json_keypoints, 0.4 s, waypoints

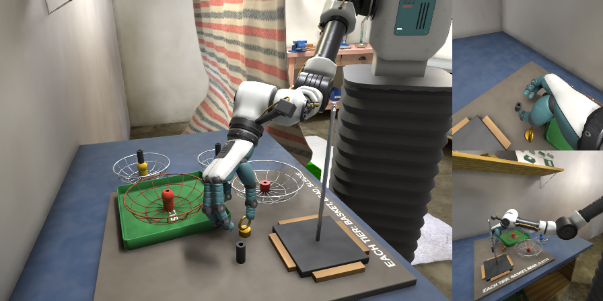R 685 -333 959, 24 29 -93, 79 -61 1, 35, tips 15 22 124, 24 71 125, 6 72 125, -10 40 66, -22 39 59. Base. Camera 1127 -207 1290, -87 -29 -40, -31 95 -2
{"arm": {"points": [656.7, -368.8, 1070.4, 663.6, -316.7, 959.1, 706.9, -350.3, 959.6], "thumb": [14.5, 21.7, 124.2], "index": [23.6, 71.3, 125.3], "middle": [6.3, 71.8, 125.2], "ring": [-10.0, 40.4, 65.8], "little": [-21.8, 39.1, 59.2]}, "base": [0.0, 0.0, 0.000]}

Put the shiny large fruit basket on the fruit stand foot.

{"arm": {"points": [569.1, -395.4, 1109.0, 574.3, -341.3, 998.4, 619.1, -374.4, 998.4], "thumb": [14.6, 21.0, 124.2], "index": [23.5, 71.8, 125.3], "middle": [6.2, 72.3, 125.2], "ring": [-10.0, 40.5, 66.0], "little": [-21.7, 39.0, 59.2]}, "base": [-0.2, 0.0, 0.000]}
